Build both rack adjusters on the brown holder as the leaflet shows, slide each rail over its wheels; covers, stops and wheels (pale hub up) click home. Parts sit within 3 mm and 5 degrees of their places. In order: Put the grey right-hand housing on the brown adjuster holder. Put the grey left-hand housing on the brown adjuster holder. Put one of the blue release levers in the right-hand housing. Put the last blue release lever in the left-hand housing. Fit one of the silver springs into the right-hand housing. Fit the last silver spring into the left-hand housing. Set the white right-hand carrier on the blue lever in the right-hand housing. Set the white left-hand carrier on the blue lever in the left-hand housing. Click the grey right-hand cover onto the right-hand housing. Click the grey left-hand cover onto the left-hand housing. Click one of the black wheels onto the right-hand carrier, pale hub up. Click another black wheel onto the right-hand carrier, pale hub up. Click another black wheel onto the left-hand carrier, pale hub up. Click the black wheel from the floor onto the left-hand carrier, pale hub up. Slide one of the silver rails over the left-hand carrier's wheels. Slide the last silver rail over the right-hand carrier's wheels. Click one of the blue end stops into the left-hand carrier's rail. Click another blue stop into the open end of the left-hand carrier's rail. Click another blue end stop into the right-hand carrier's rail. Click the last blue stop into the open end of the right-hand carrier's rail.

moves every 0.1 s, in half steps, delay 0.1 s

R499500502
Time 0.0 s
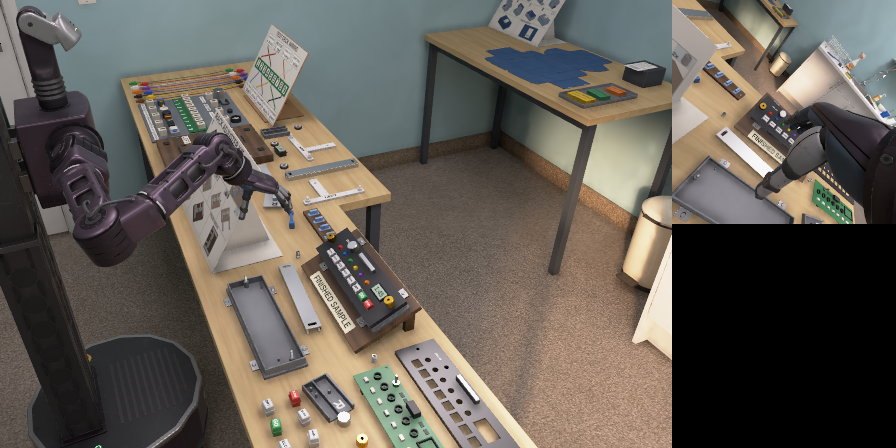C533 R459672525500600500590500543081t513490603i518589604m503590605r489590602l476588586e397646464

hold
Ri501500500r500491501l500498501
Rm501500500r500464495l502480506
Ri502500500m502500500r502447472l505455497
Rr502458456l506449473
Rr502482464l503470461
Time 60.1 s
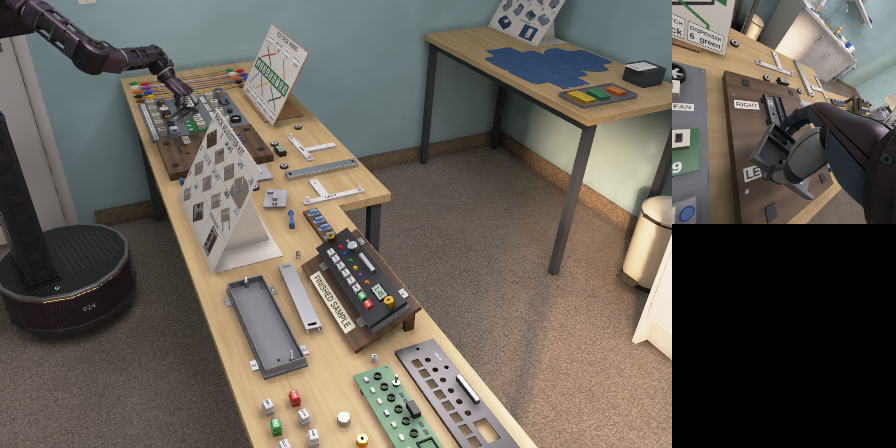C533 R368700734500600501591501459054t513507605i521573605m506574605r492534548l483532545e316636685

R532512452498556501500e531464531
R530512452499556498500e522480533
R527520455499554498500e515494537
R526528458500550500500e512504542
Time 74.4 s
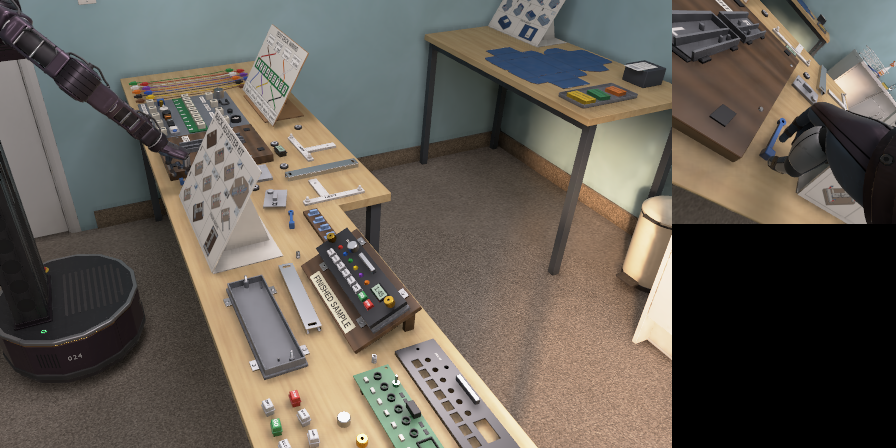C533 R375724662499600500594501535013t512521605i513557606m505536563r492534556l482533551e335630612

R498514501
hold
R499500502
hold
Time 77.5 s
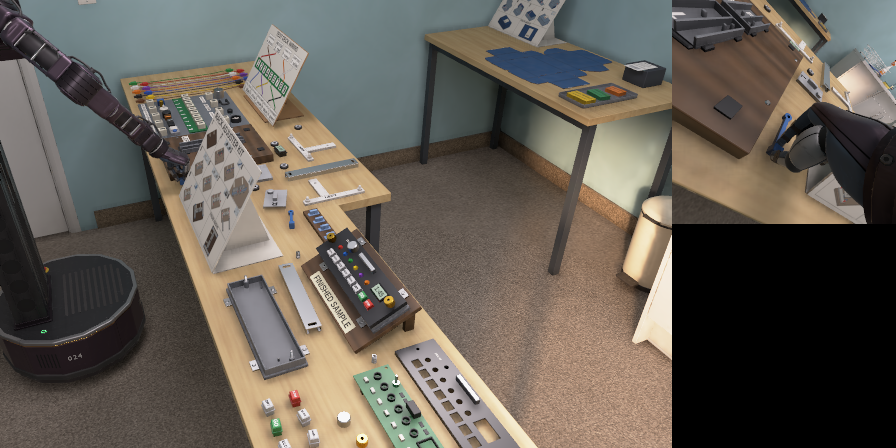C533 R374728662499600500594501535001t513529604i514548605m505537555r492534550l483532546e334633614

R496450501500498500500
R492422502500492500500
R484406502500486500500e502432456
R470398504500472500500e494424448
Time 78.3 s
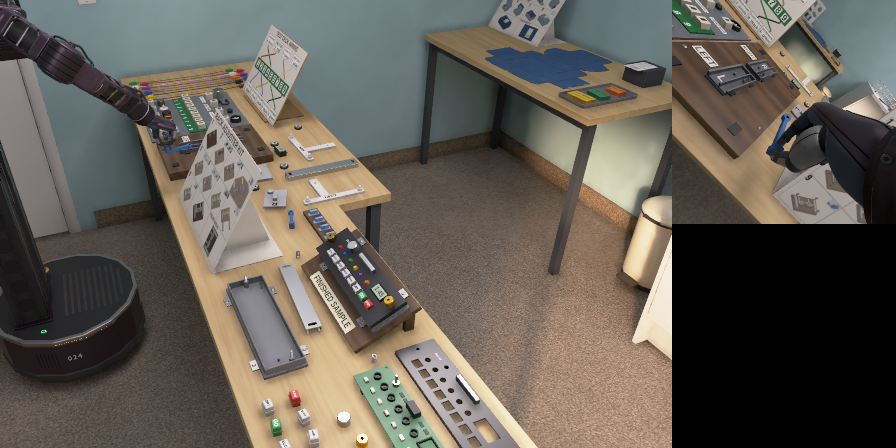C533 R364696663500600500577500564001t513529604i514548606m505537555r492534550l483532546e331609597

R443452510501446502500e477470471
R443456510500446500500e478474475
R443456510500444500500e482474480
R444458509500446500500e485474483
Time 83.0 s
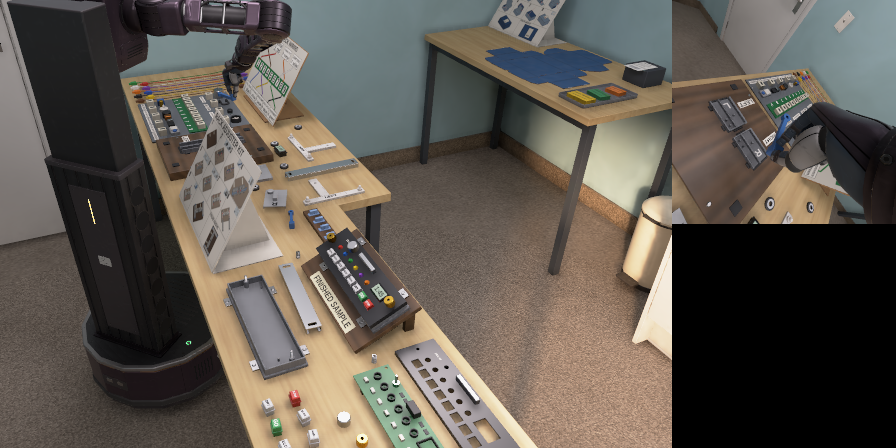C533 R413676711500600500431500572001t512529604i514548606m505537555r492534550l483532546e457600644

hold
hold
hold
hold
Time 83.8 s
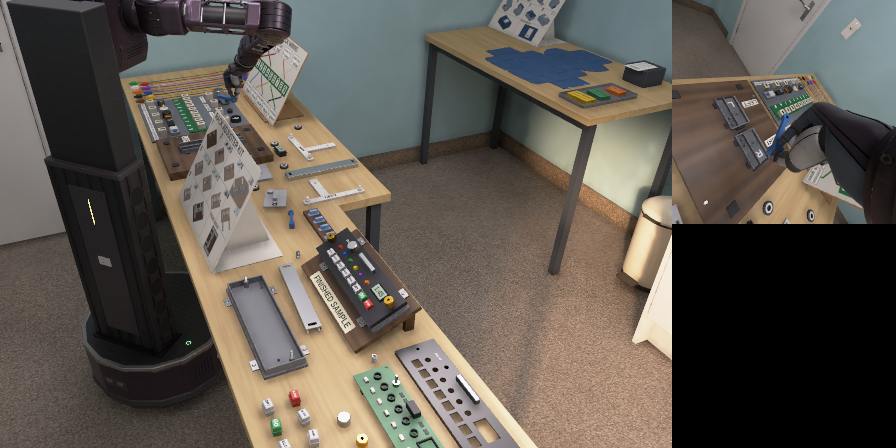C533 R414679712500600500424500565001t512529604i514548606m505537555r492534550l483532546e457601646

R503540524500448500500
R503542526500444500500
R505544526500442500500
R505544526502442499500
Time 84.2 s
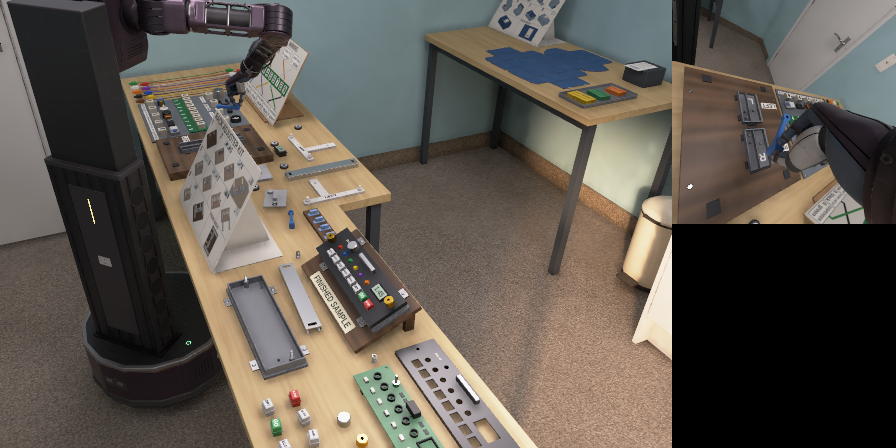C533 R415689717500600499404501528001t512529604i514548606m505537555r492534550l483532546e456608662

R505546524502442499500
R505546524502444499500
R503548524502446499500e470534573
R502552522499448498500
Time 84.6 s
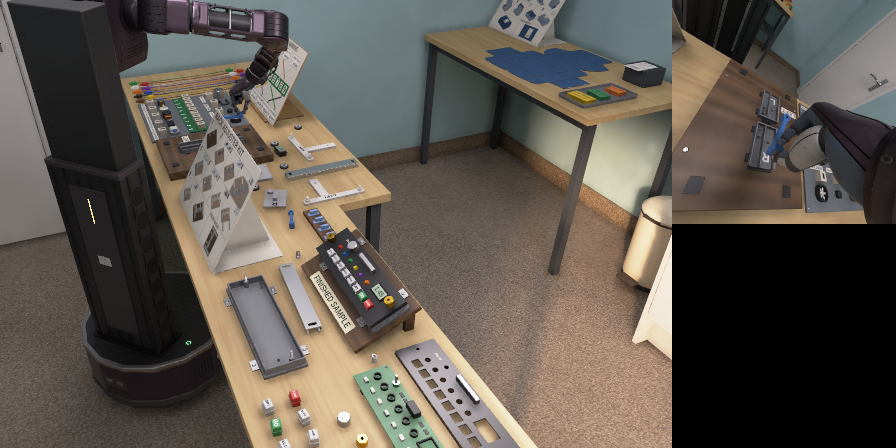C533 R417699722500600500401500487001t512529604i514548606m505537555r492534550l483532546e451616677

R503556518499456498500
R502558514502466499500
R502552506502482499500
R501540502501494498500
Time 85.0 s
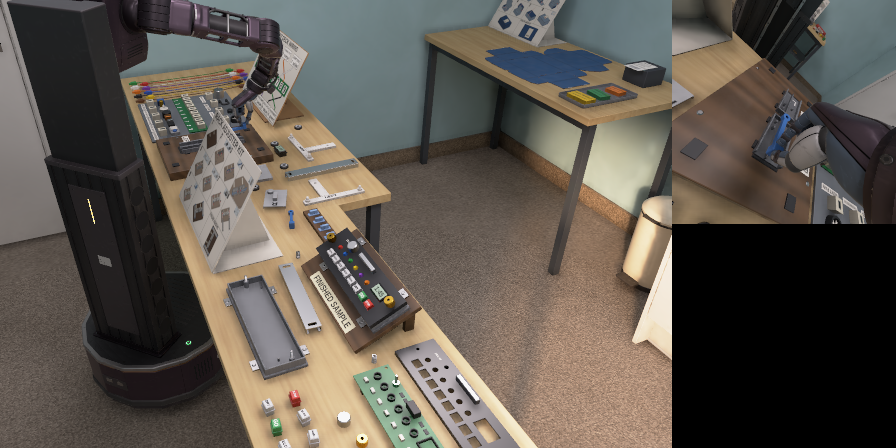C533 R417710725499600500407499463001t512529604i514548606m505537555r492534550l483532546e443625687

R500522500
hold
R498500499
hold
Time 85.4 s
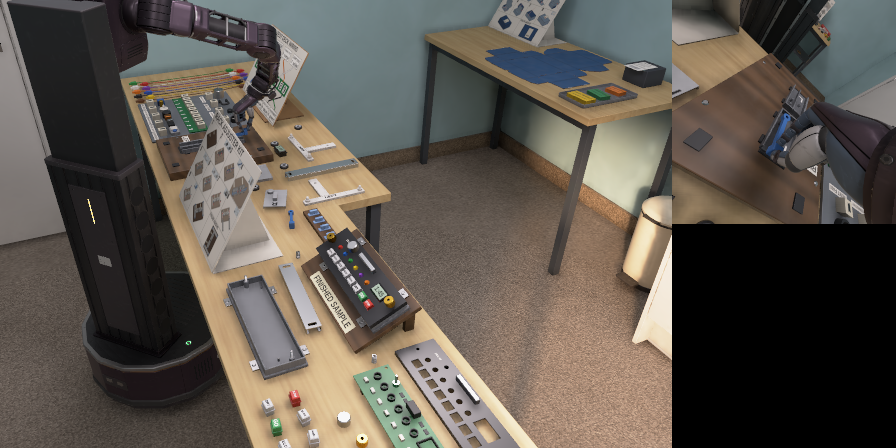C533 R418713726500600500407500463001t512529604i514548606m505537555r492534550l483532546e442627687

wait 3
R498498501500498500500
hold
R501504502495502505500
R501508504492504508500
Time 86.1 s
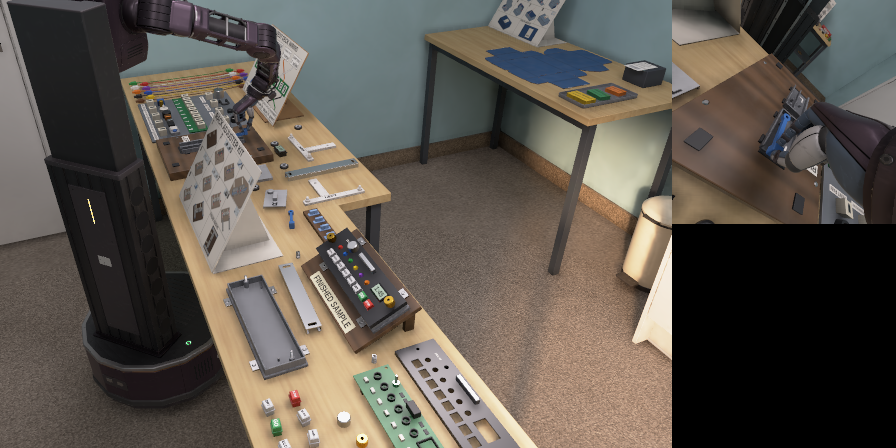C533 R418714726500600500407500462001t512529604i514548606m505537555r492534550l483532546e441628688

R501510502496502507500
R498508501
hold
hold
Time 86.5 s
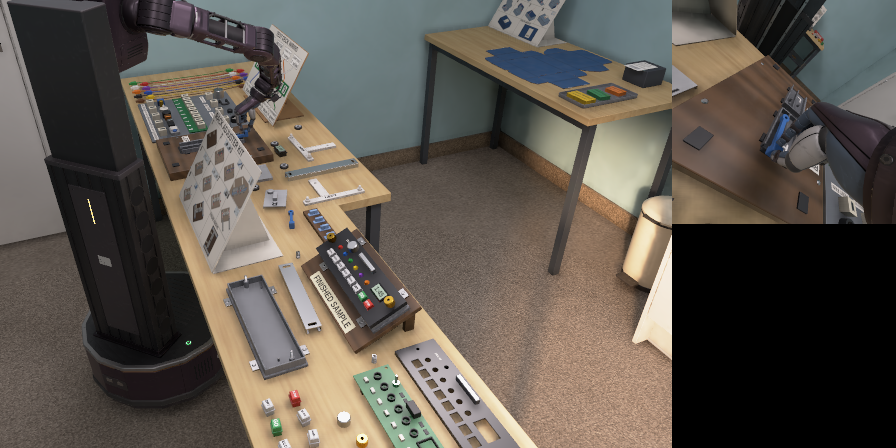C533 R418716726495600497407494464001t512529604i514548606m505537555r492534550l483532546e439630689

hold
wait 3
R499498498
hold
R498498499
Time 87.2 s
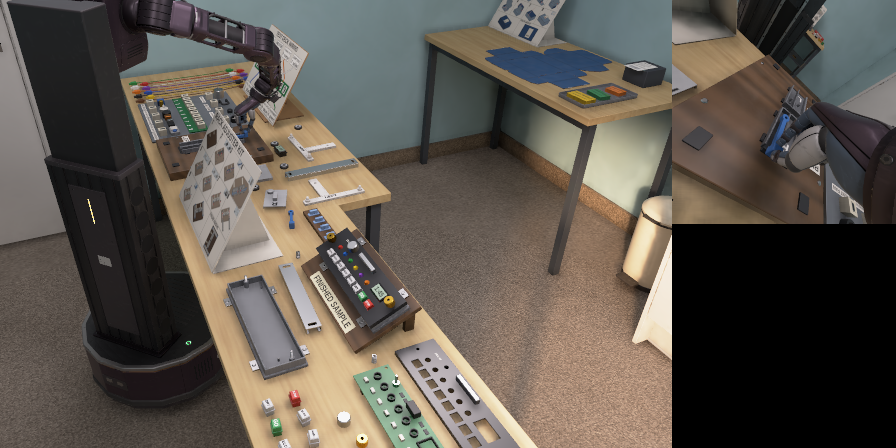C533 R418716726495600497407495464001t512529604i514548606m505537555r492534550l483532546e440630689

hold
hold
R498504499
R498508499
R498510499
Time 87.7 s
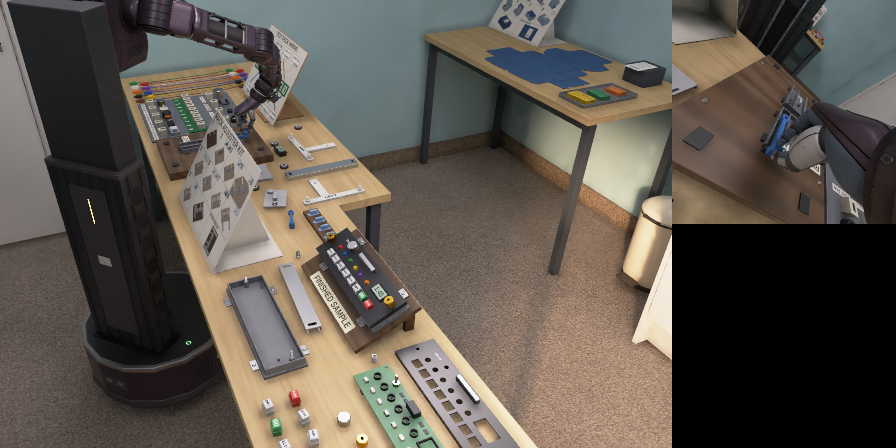C533 R418716726495600497407495464001t512529604i514548606m505537555r492534550l483532546e439631689

R498508501
R498508501
R498508499
R498510499
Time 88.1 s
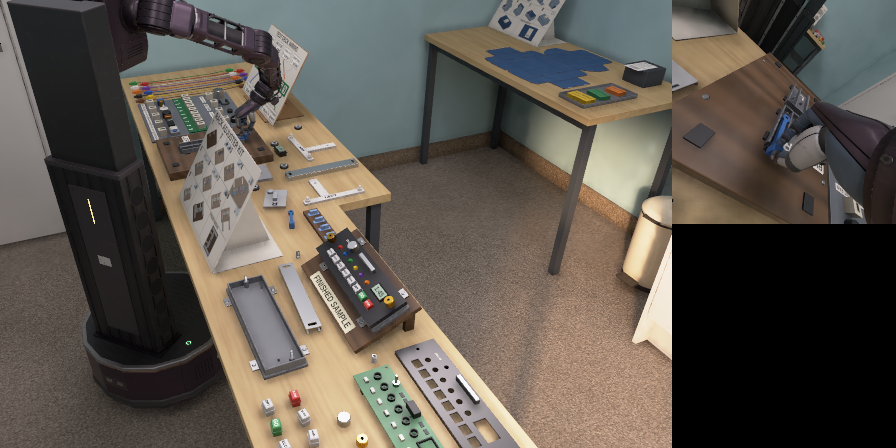C533 R418718726495600497407495464001t513529604i514548606m505537555r492534550l483532546e438632690

R498508499
R498506501
R498498501
hold
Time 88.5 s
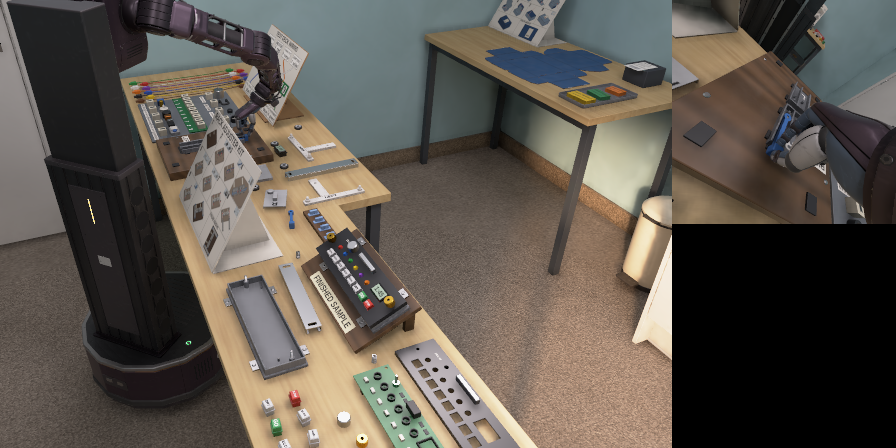C533 R418719726495600497407495464001t513529604i514548605m505537555r492534550l483532546e437633690

hold
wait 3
Rt501509497i502490497
Rt500501500i500499500
Rt500498500i500502500
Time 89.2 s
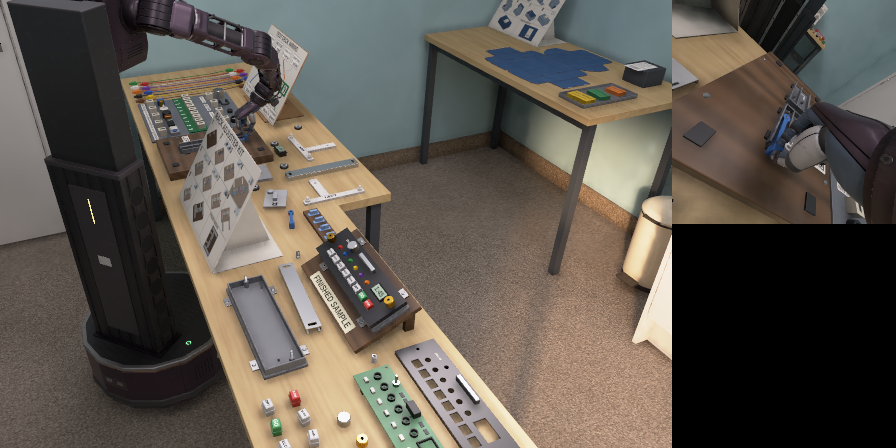C533 R418719726495600497407495464001t513529604i514548606m505537555r492534550l483532546e438633690

Rt500496500i499504500
Rt500495499i499507499m500500502r500500501l500500501
R498500499t500496500m500501503r500500502l500500502
Rt500499500m500500504l500500503
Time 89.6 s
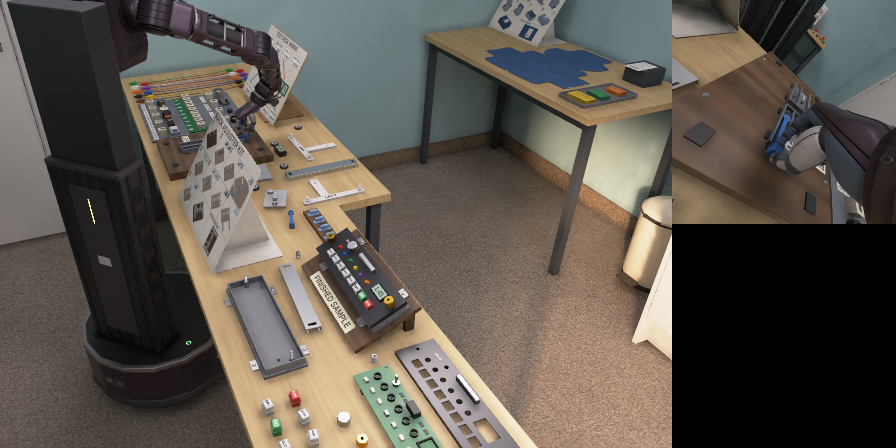C533 R418719726495600497407495464007t512525604i513552606m505537555r492534550l483532546e438633690

Ri499501500m500501503r500500502
R498496499m500500502l500501502
R498492501i500499500m500500502r500500502l500500501
R498482501m500500502l500500501
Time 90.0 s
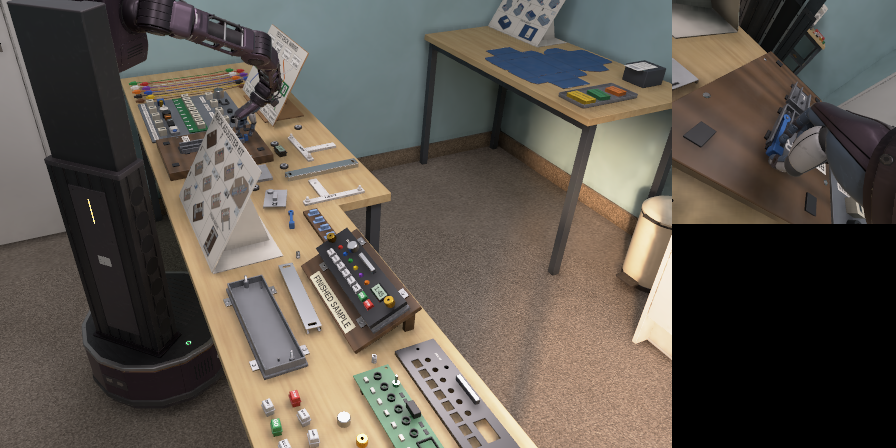C533 R418719726495600497407495464011t512523604i512556605m505537559r492534553l482533549e438632689

R498472499m500500502r500500502l500500501
R498464499
R498462499m500500501
R498466499m500500501
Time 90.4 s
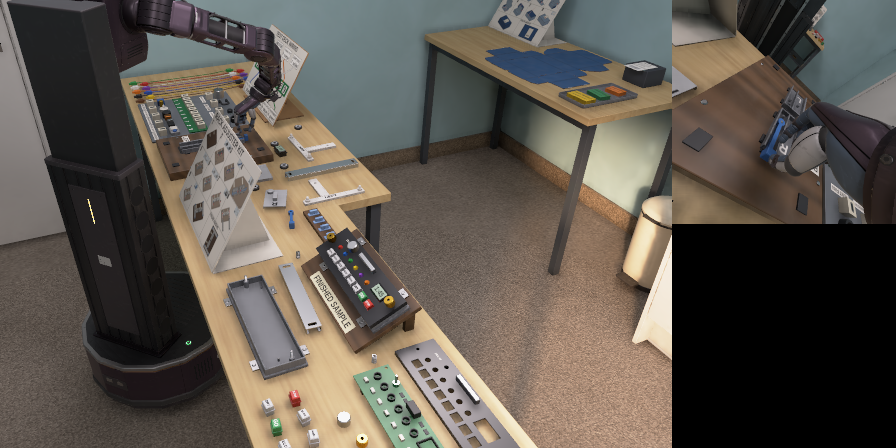C533 R418713726496600498407495463010t512523604i513555605m505537561r492534555l482532550e441628687

R498472501
R498480499
hold
hold
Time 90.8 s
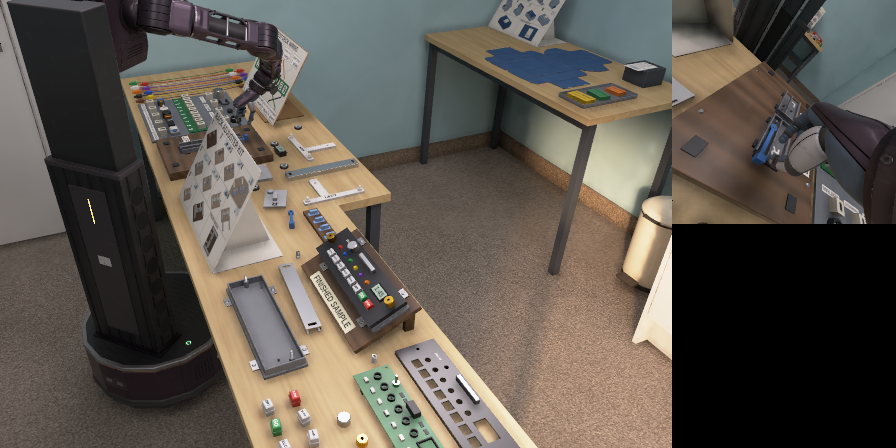C533 R418708726495600498407495464010t512523604i513555605m505537562r492534555l482532550e443625686

hold
hold
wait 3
R498486501t500496500i500504500
R498474501
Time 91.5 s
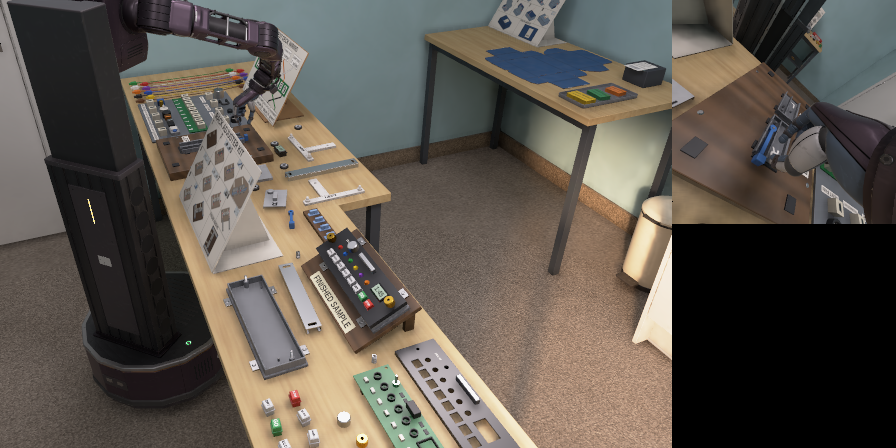C533 R418708726495600497407495464010t512523604i513555605m505537562r492534555l482532550e443626686

R499478498
hold
hold
hold
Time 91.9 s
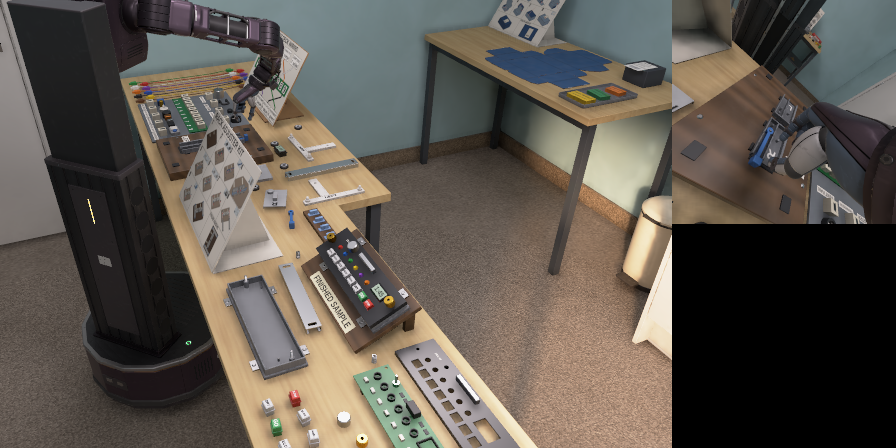C533 R418704726495600497407495464016t512520604i513559605m505537562r492534555l482532550e445623685

B499498499
B494492496
B487484492
B480475487
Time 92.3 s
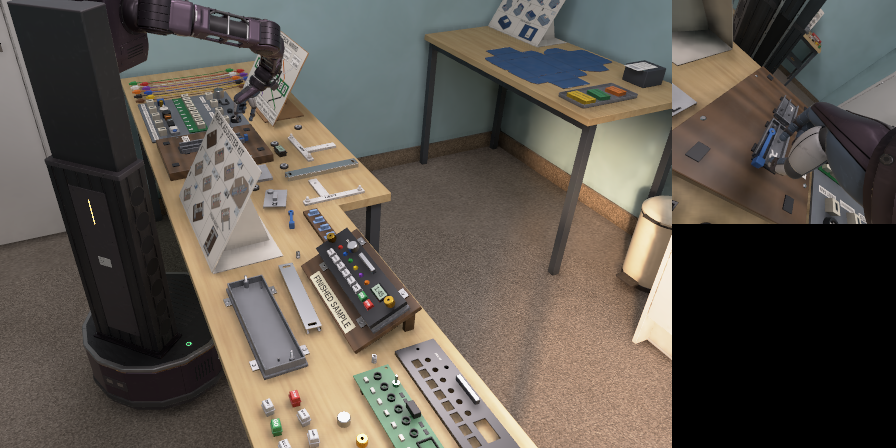C533 R419705724496600497407495464016t512520604i513559605m505537562r492534555l482532550e446624683

B474468482
R501498496 B469461479
B465456477
B461452474
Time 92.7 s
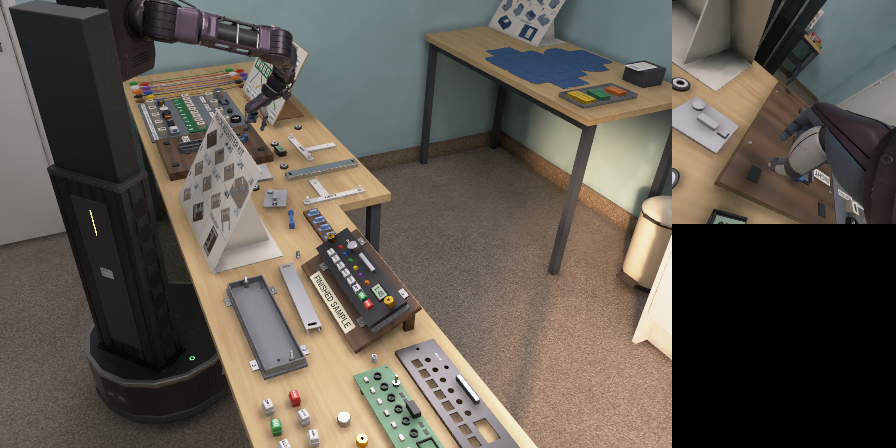C533 R435704698495600498405495470016t512520604i513559605m505537562r492534555l482532550e459623655

B459450472
B458448472
B457447472
B459450472
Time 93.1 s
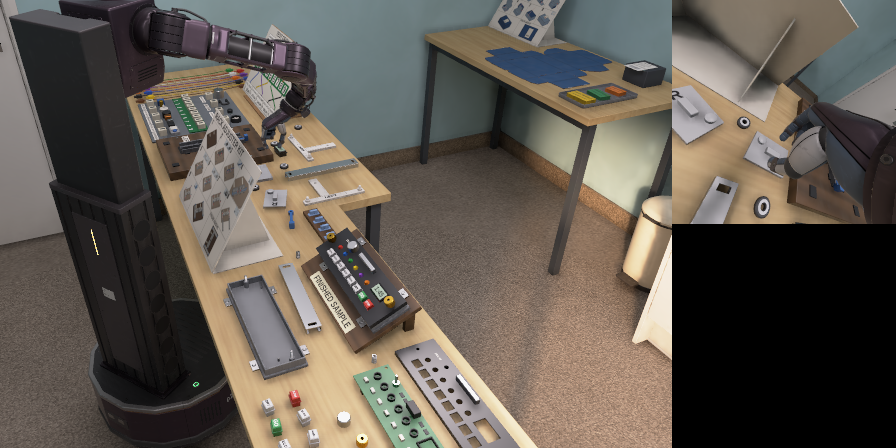C533 R452704664495600498403495478016t512520604i513559605m505537562r492534555l482532550e472623620

B461452474
B465456476
B468461479
B474469483
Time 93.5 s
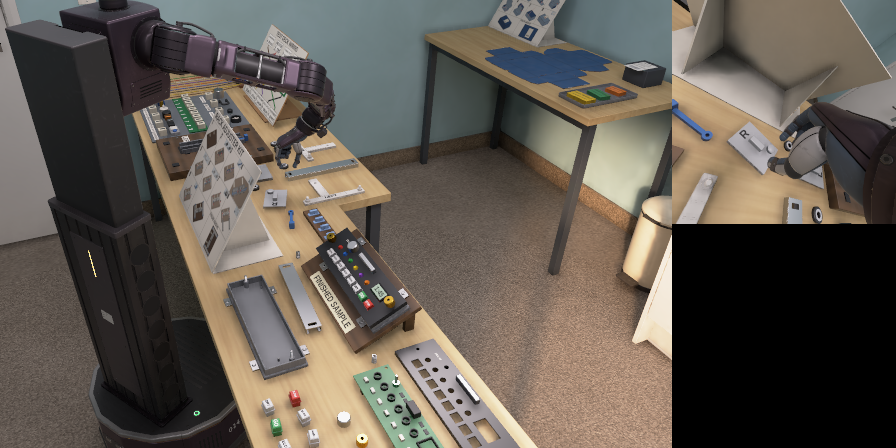C533 R463704637495600499401495485016t512520604i513559605m505537562r492534555l482532550e480624595

B480475487
B487483491
B494492495
hold
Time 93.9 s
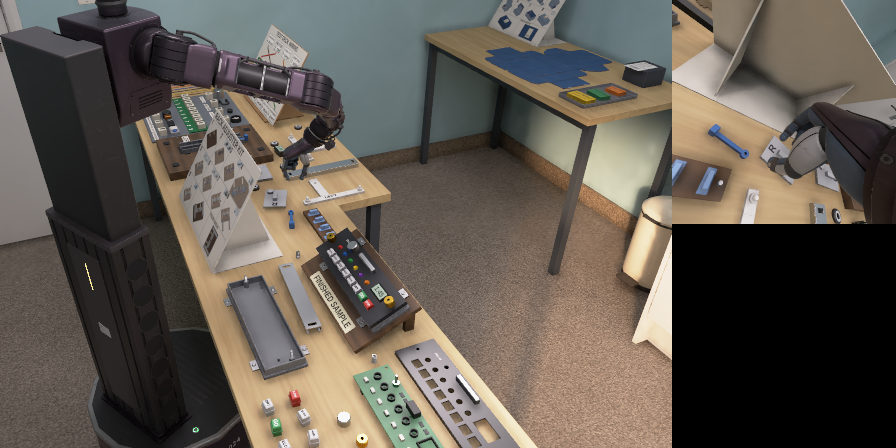C533 R468704621495600499401495488016t512520604i513559605m505537562r492534555l482532550e484623577

hold
hold
hold
hold
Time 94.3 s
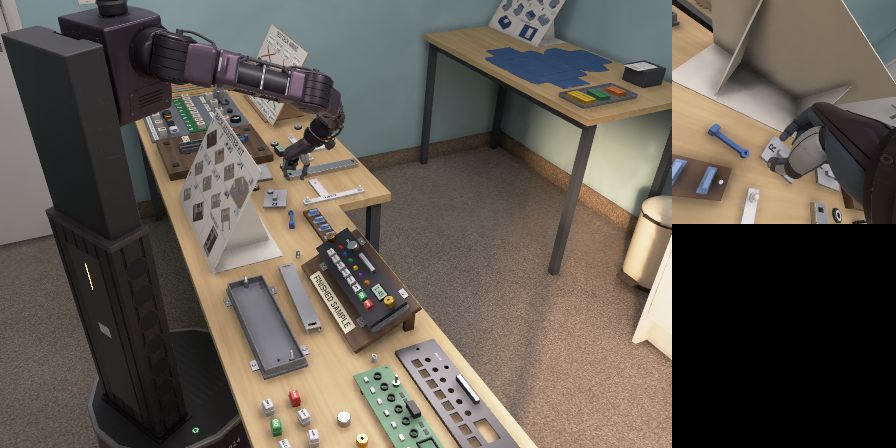C533 R468704622495600499401495488016t512520604i513559605m505537562r492534555l482532550e484624576

hold
hold
R496502478499500498500
R494504450501500496500
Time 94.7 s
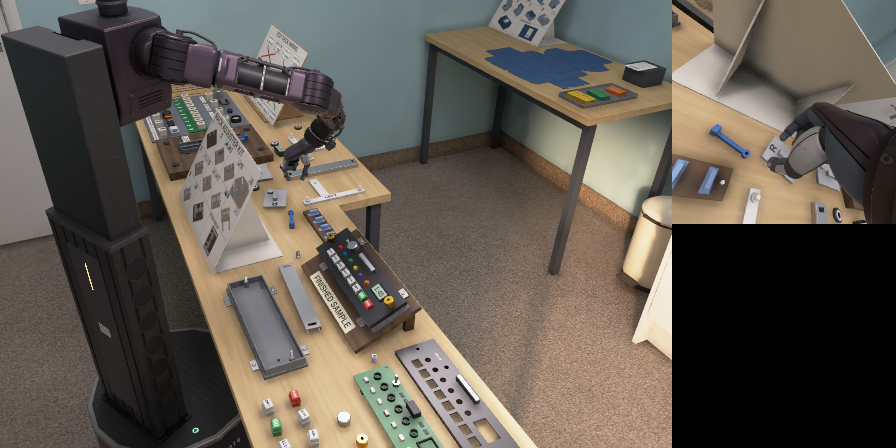C533 R468705620495600498401495488016t512520604i513559605m505537562r492534555l482532550e485623574

R493506421503502495500
R490510405503502495500
R491516415501502496500
R493522438499500496500
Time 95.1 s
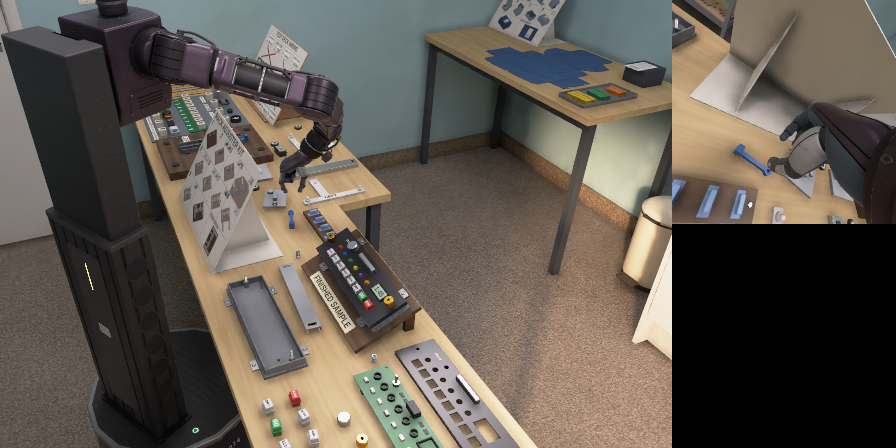C533 R467707603499600500401499490016t512520604i513559605m505537562r492534555l482533550e487621559

R495530468499500498500e499504488
R497534488
R498522501
hold
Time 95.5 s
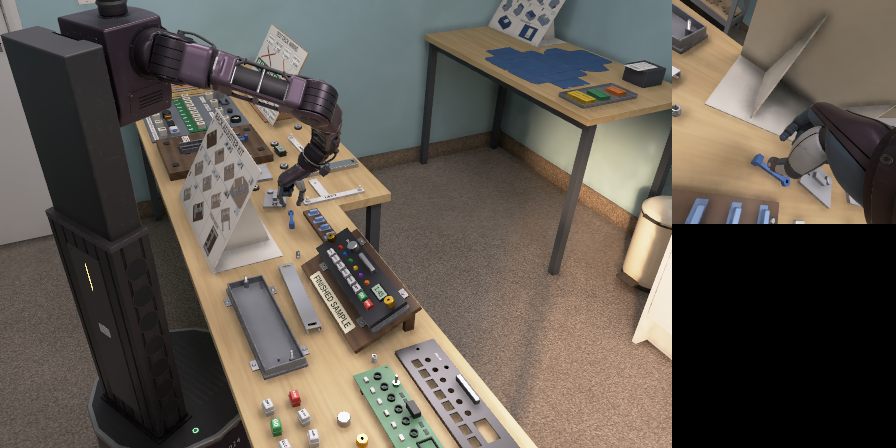C533 R467713599500600500401500490016t512520604i513559605m505537562r492534555l482533550e486623558

hold
hold
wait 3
R497514503
R495532505
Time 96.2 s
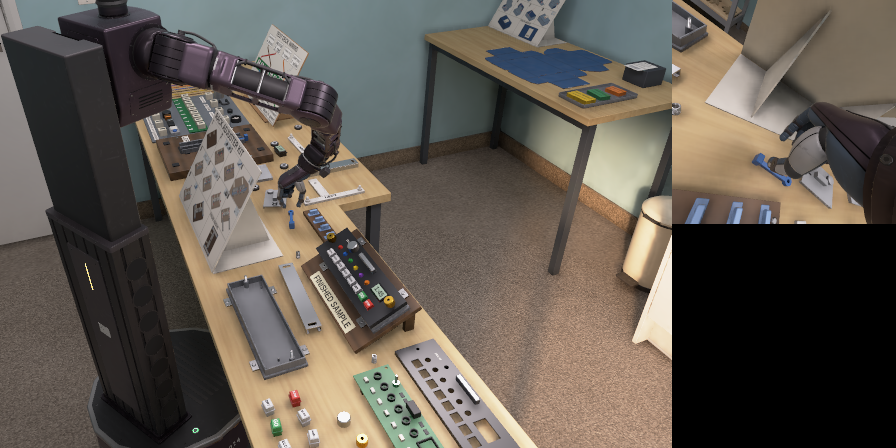C533 R467713599500600500401500490016t512520604i513559605m505537562r492534555l482533550e486623558

R496548507
R497554505
R499550502
R498538501
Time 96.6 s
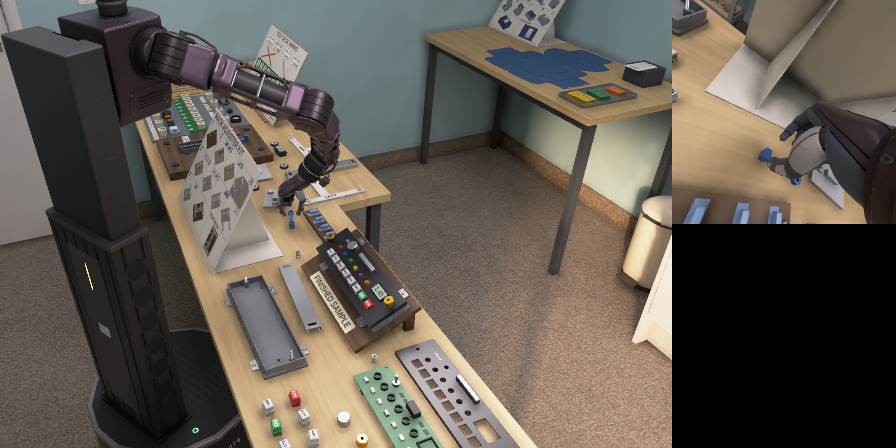C533 R467723600499600500401499490016t512520604i513559605m505537562r492534555l482533550e483631563

R498524501
R498514501
hold
hold
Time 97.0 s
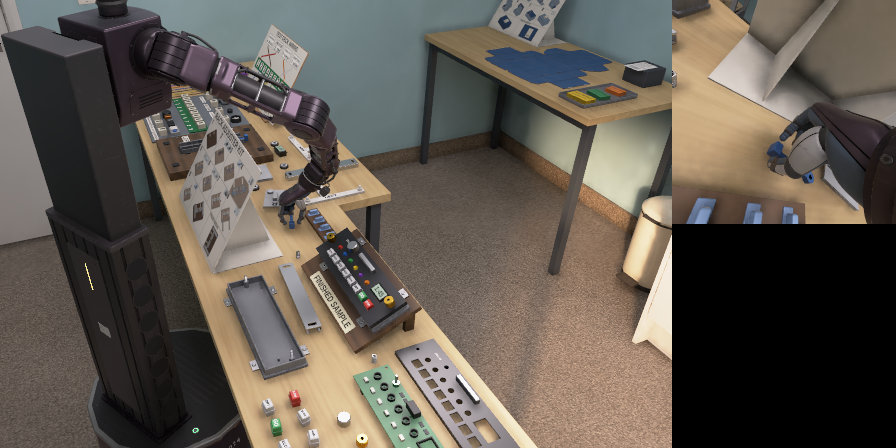C533 R467728600500600500401500490016t512520604i513559605m505537562r492534555l482532550e481634564

hold
Rt500504500i500496500
hold
Rt500504500i500496500
Rt500503500i500495500
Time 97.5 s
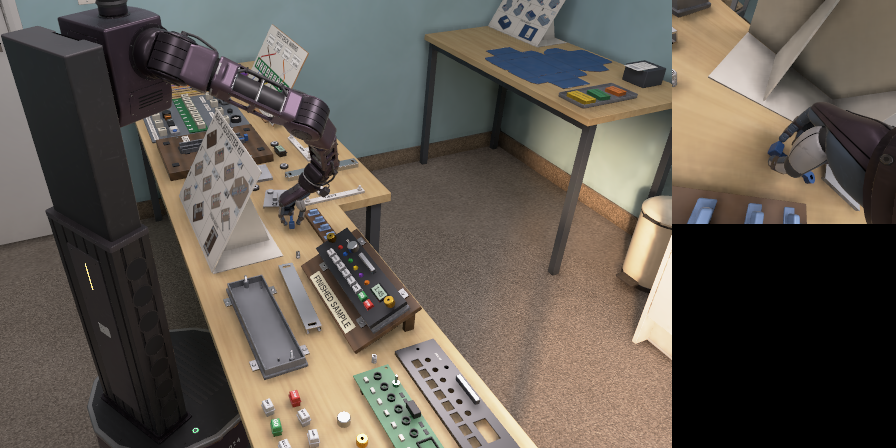C533 R467728600500600500401500490011t512523604i513556605m505537562r492534555l482532550e481634564

Rt500503500
Rt500503500i500495500
Rt500503500i500495500
Rt500502500i500497499
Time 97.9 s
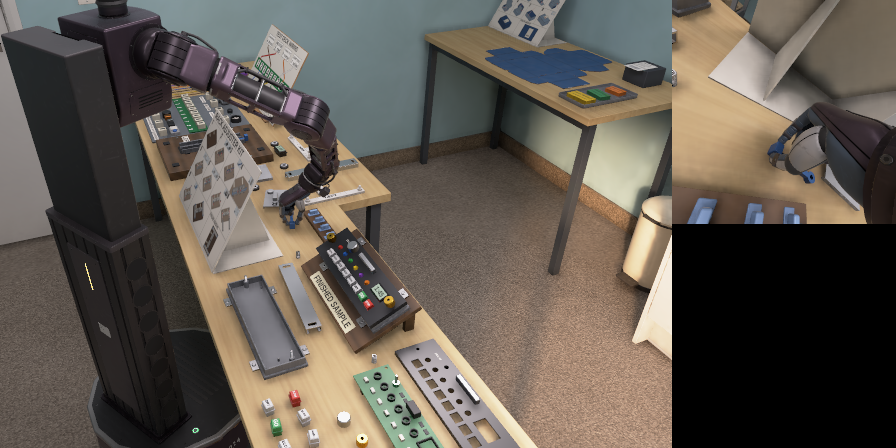C533 R467728600500600500401500490007t513525604i513552606m505537562r492534555l482533550e481634564

Rt501508498i502492497m500500499r499500499l500501499
Rt501514495i502486494m500500497r500500497l501500498
Rt502516494i503486494l501500498
Rt502517494i503485494m500500497r500500498l501500498
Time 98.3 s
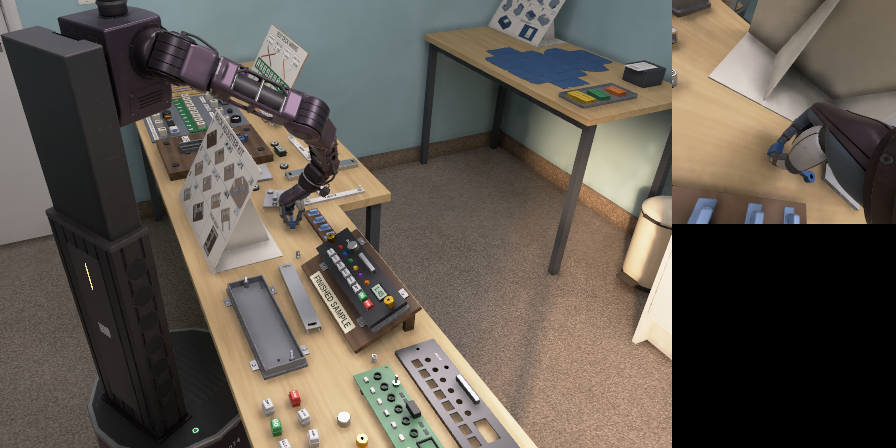C533 R467728600500600500401500490005t513526604i513550605m505537560r492534553l483533549e481634564

Rt502516495m500500497r500500498l500500498
R498500501r500500498l500500498
Rm500500497r500500498l500500498
hold
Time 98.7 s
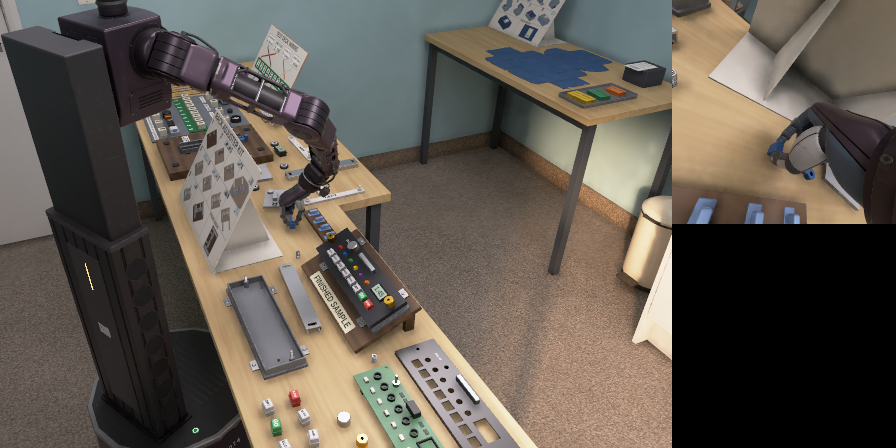C533 R467728600500600500401500490004t513527604i515550605m506537557r492534551l483533547e481634564

Rm500500498r500500498l500500498
Rl501499500
Rm500500499
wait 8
R498476499
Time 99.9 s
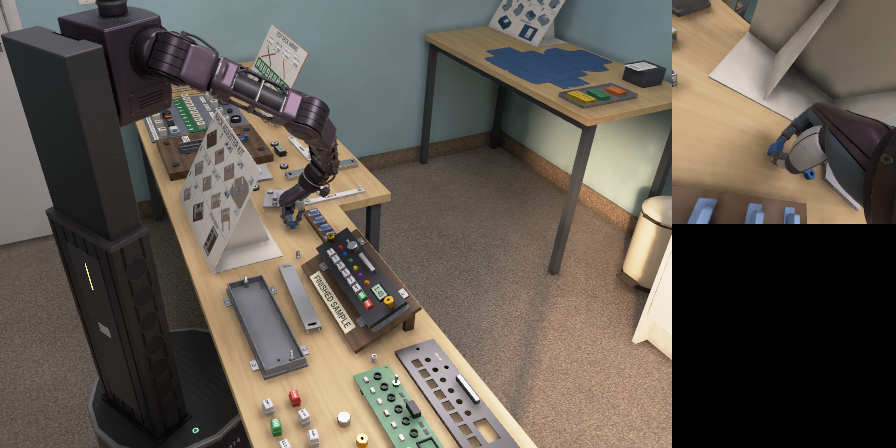C533 R467728600500600500401500490004t513527604i515550605m506537554r492533549l483532545e481634564

R496448501e520460484
R494418510499504498500
R489402522498510501500
R477398544498520501500
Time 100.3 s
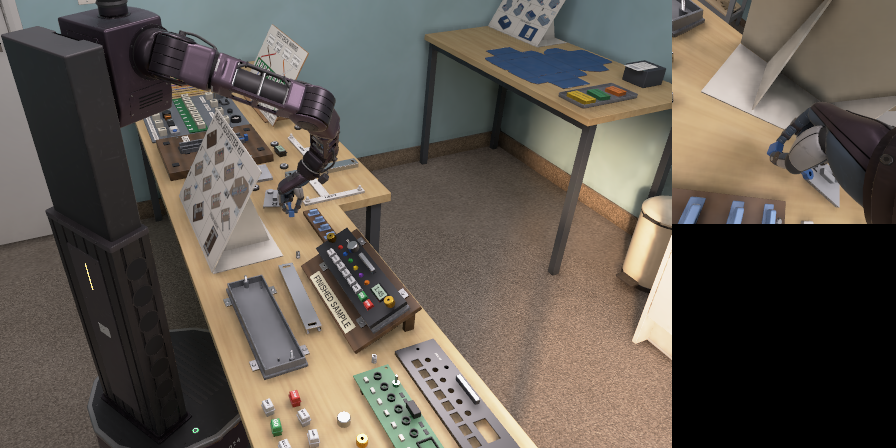C533 R466713602500600500400500493004t513527604i515550605m506537554r492533549l483532545e486624560

R465404568500528500500
R454418590500538500500e509466525
R449434601501544502500e505474540
R447444608501548502500e501480549
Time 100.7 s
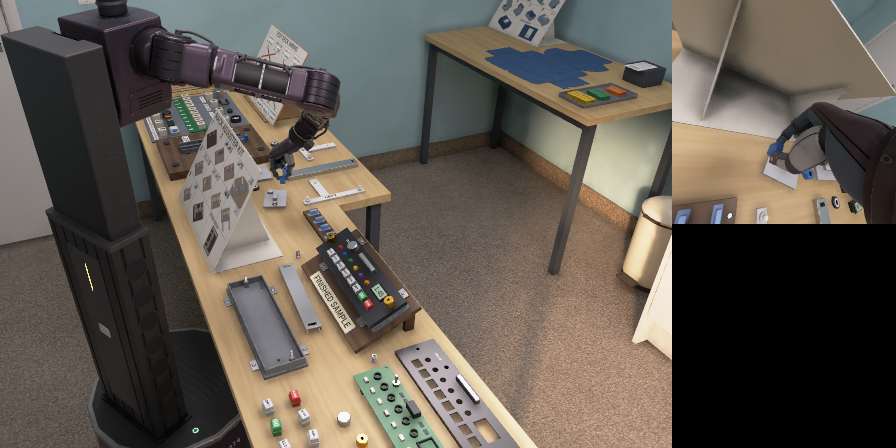C533 R458696619501600500402501518004t513527604i515550605m506537554r492533549l483532545e488616564

R445448609501548502500e498482559
R445450609500548500500
R444450611502550499500
R444450611502550499500
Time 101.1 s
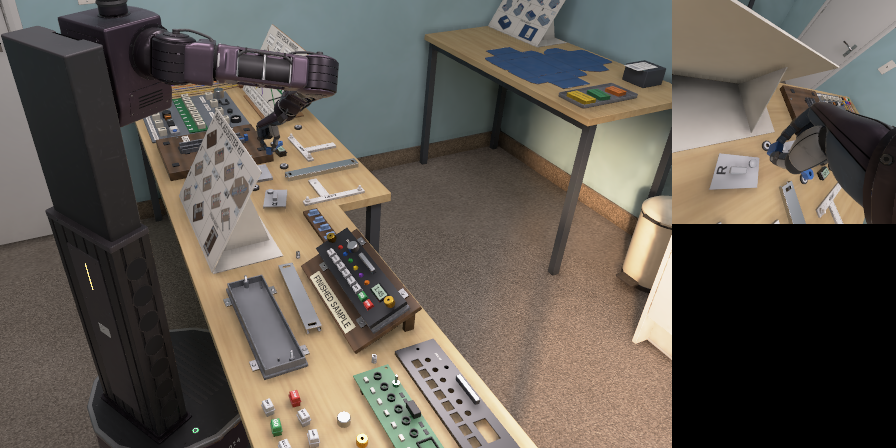C533 R447685642501600499414501551004t513527604i515550605m506537554r492533549l483532545e487611578

R445450609502548499500e477452589
R446452611502548499500e467444597
R446452611502548499500e457444597
R445452607502548501500e451454591
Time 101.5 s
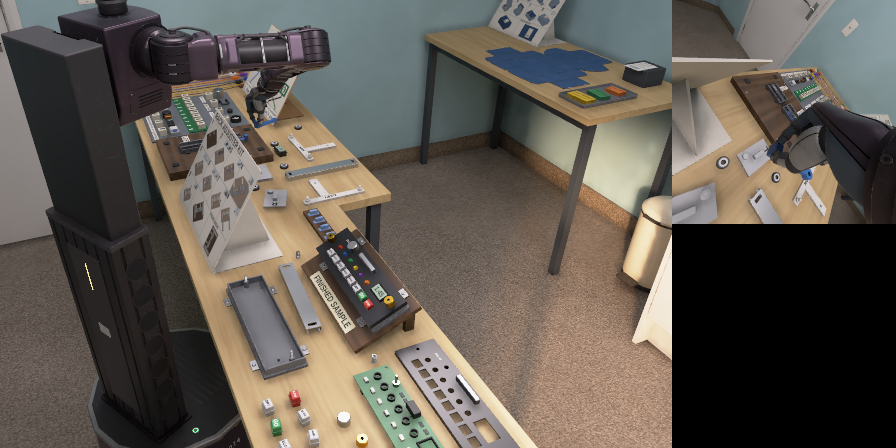C533 R436675665500600499437501577002t513529604i515548605m506537554r492533549l483532545e480601597

R451454599502544499500e447466579
R458458587502540499500e450478566
R464468572502532499500
R472476556502524499500
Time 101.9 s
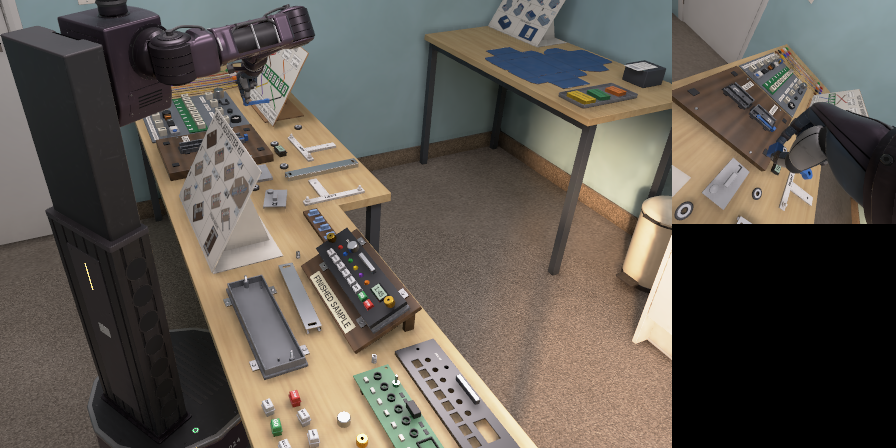C533 R427667683500600500460500592002t512529604i515548605m506537554r492533549l483532545e470595611

R480482539500518500500
R489490520
R495496505501504498500
hold
